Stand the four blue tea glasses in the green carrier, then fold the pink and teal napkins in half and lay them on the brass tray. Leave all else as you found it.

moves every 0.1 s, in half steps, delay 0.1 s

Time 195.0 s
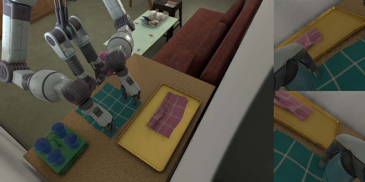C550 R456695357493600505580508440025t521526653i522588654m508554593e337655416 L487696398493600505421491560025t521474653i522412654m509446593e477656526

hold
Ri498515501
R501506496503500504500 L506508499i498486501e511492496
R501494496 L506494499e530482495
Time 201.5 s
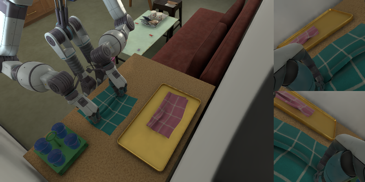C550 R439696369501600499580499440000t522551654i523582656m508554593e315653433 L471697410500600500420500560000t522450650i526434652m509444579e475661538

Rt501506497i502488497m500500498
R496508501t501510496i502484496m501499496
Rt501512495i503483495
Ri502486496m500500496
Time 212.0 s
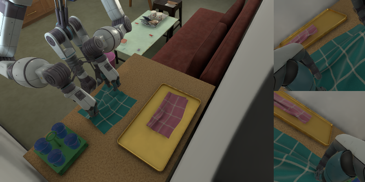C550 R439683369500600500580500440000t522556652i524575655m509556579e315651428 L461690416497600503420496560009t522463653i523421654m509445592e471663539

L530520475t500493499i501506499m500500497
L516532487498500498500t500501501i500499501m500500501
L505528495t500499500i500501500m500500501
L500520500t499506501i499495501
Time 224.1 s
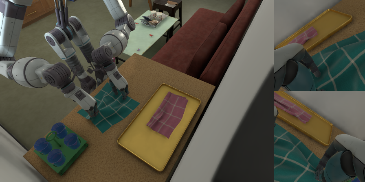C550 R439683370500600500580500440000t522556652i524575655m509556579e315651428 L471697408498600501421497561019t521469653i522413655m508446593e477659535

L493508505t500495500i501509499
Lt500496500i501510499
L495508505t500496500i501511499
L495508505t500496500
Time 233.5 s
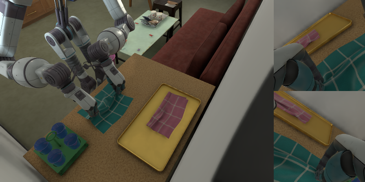C550 R439683370500600500580500440000t522556652i524575655m509556579e315651428 L469690409500600501420499560000t519450654i525434656m508444579e476660535

R504432497495500493500 L502426500494498491500e520484486
R506420497492500491500 L504414497494498491500e519482481
R508414497492498489500 L505410495492498489500e518482477
R513412492492498489500 L511410492492500489500e522478474
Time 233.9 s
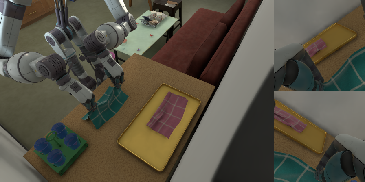C550 R440668369506600495580492440000t522556652i524575655m509556579e314649426 L470673409506600496420507560000t519450654i525434656m508444579e479657532

R528422483494498491500 L526420483494500489500e525474469
R544434472494500491500 L544428472494498489500e527468469
R560458461492500489500 L561454463494498491500e528470475
R572478455492498489500 L570472456492498491500e530472483
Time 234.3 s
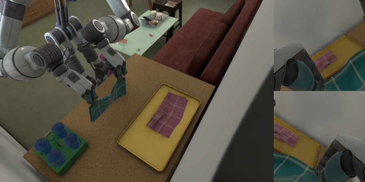C550 R448652364514599490579483441000t522556652i524575655m509556579e319648419 L477657404514599490421517558000t519450654i525434656m508444579e484652527

R577492452492498489500 L573488455492500489500
R577496452492500489500 L575490453492500487500
R577500452492500487500 L577496454492498489500e523478490
R577500452492498487500 L577496454490498490500e523478492
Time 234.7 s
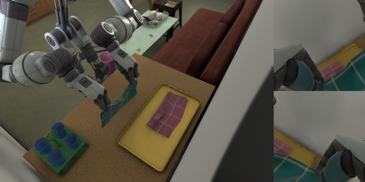C550 R464650354521597485578475443000t522556652i524575655m509556579e331650411 L492654394521597486422526557000t518450654i525434655m508444579e490646523

R577502452490498488500 L577496454490500488500e523478492
R577502454490498488500 L575498455490500490500e518478489
R577502454492500487500 L577498452490500490500e518478487
R577500452492500487500 L577496452490500490500e515476483
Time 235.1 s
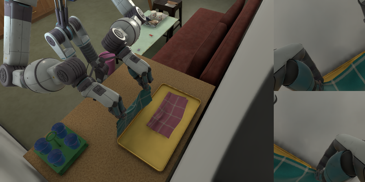C550 R481650343529594480577465446000t522556652i524575655m509556579e345652407 L509653384529594481423535554000t518450654i525434656m508444579e494641520

R577504452492498489500 L577498454490500488500e517472483
R579502452490498488500 L575496453490500488500e535452482
R577502452490500488500 L575498453490500490500e539446479
R577506454492500489500 L575500453490500490500e543436476
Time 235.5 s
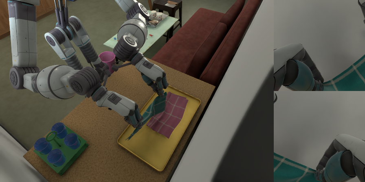C550 R497650333536590475574456449000t522556652i524575655m509556579e359653403 L525652373537590476427544552000t518450654i525434656m508444579e499633515

R575510453492500491500 L571508453493500493500e542428473
R570520456495500493500 L570514456495500495500e537424467
R555536466 L555528464e527434469
R537544478 L537538478e518450477
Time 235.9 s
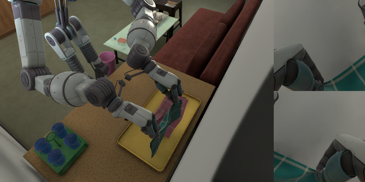C550 R511652324540587472572451450000t522556652i524575655m509556579e374652401 L539653364541587473429549550000t518450654i525434656m508444579e507619509

R506550497 L506544499e507484495
R478548516 L478544516e500514512
R462548527 L464544524e495528521
R462544527 L462542527e492534522
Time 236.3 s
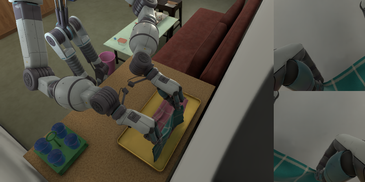C550 R513663323541587472571450451000t522556652i524575655m509556579e375654403 L540663363541587472429550549000t518450654i525434656m508444579e509614507

R464544524500500498500 L464542526e486542523
R464548526 L464548524
R462548527 L462546525
R462542525 L462542525
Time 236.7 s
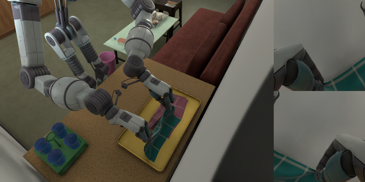C550 R505672328542586471571450451000t522556652i524575655m509556578e366658409 L533672369541587472429550549000t517450654i525434656m508444579e507622512

R462542527 L460544527
R462542527 L462542527e491526518
R460544527 L462542527e491524518
R460542525 L462542525e489524516
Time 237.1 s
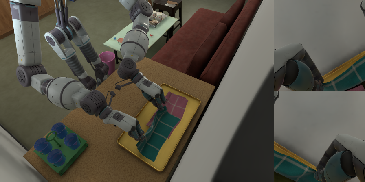C550 R496681334542586471571450451000t522556652i524575655m509556578e357661416 L524681375541587472429550549000t517450654i525434656m508444579e504629516

R462540525 L462540525e487524516
R466536524 L464538524e487524516
R471530521 L471530521e488520514
R480522514 L480522514e491514510
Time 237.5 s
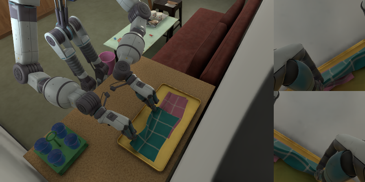C550 R488689339542586471571450451000t522556652i524575655m509556578e349663423 L516689380541587472429550549000t517450654i525434656m508444579e502634520

R489512506 L491510506e496506503
L496506503e498502500
hold
R502498500
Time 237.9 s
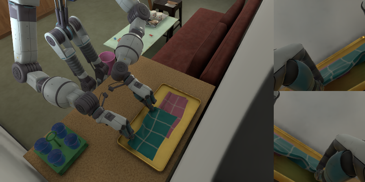C550 R486691341542586471571450451000t522556652i524575655m509556579e346663425 L515691381541587472429550549000t517450654i525434656m508444579e501636521

hold
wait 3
R500500502
hold
hold
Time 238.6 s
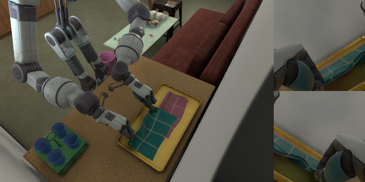C550 R487691341541586471571450451000t522556652i524575655m509556579e347663425 L515691382541587472429550549000t517450654i525434656m508444579e501636521

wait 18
R498502498t501509497 L500504502i503516494
R495504497t500501499i501493498m500499503 L501506504t505492497i502508497m500501503
R494506499t500487501i500501499m500496507 L499508506t504506499i499491501m500500507
R494504499t499479501i499507500m500500509 L499504504t504515499i498486499m500502512
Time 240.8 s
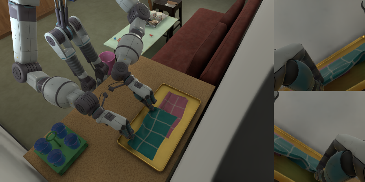C550 R486692341541586471571450451000t522556652i524574654m509556579e346663425 L515692382541587472429550549000t518450654i525433656m508444579e501636522

Rt500479501i499510501m500500507 L499500504t503516500i497483499
R498500500t500487501i499507501m500500504 Li498489499m500500507
R498498502t500495501m500500503 L498498500t500505500i499496500m500500503
Rm500500503 L498496500t500501500
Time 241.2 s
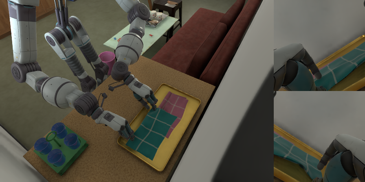C550 R485692341541586471571450451013t522535653i523582655m509554588e345663425 L514692383541587472429550549013t521465653i523418655m509446591e501636522

R498498500 L498496500
R496494503m500500503 L496494503
R491480508 L489480506
R482464513 L482462511e512494508
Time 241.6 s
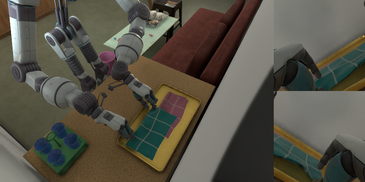C550 R485691341541586471571450451014t522534654i523582655m509554591e345663425 L514692383541587472429550549014t521466653i523418655m509446593e501636523

R473444519 L475444519e518490511
R465432520500500502500 L468434528e519488517
R454428514503500508500 L470430540503498506500e524486524
R446430503508500511500 L476430549508498511500e529484529
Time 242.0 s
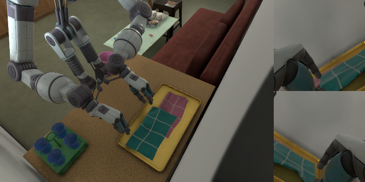C550 R479681345541587471571450451014t521533654i523582655m509554593e339661426 L509681387541587471429550549014t521466653i523418655m509446593e504635526

R439434498513500516500 L479434556513500516500e532482531
R439434498514500520500 L479434556516500520500e529482529
R443438502514500520500 L480436552514500520500e524482522
R452446502513500518500 L479446544513500518500e518484513
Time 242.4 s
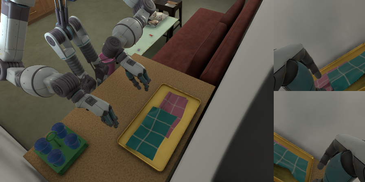C550 R467666345532592477576461447014t521534654i523582655m509554593e328652417 L503667398532592478424539552014t521466653i523418655m509446593e510631532

R465458506511500514500 L481458530511500514500
R479470508508500511500 L483470517508500511500
R489488506
R498494500 L498496500
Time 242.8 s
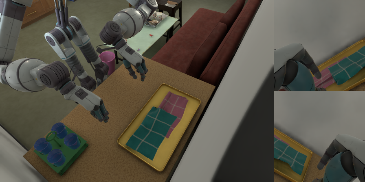C550 R459658347523596484579472445014t521534654i523582655m509554593e323645410 L499658405523596483421528555014t521466653i523418655m509446593e513629534

L500500500
L500498500502500500500
hold
hold
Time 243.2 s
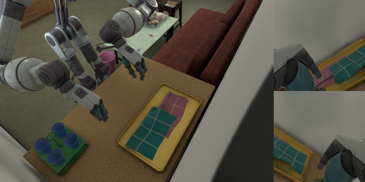C550 R458657348522596485579474445014t521534654i523582655m509554593e323644409 L498657406521597485421526555014t521466653i523418655m509446593e513629534

hold
hold
hold
hold
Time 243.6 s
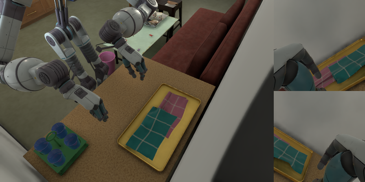C550 R458657348522596485579474445014t521534654i523582655m509554593e323644409 L498657406521597485421526555014t521466653i523418655m509446593e513629534

hold
hold
hold
hold
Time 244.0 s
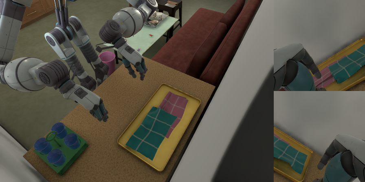C550 R458657348522596485579474445014t521534654i523582655m509554593e323644409 L498657406521597485421526555014t521466653i523418655m509446593e513629534

done
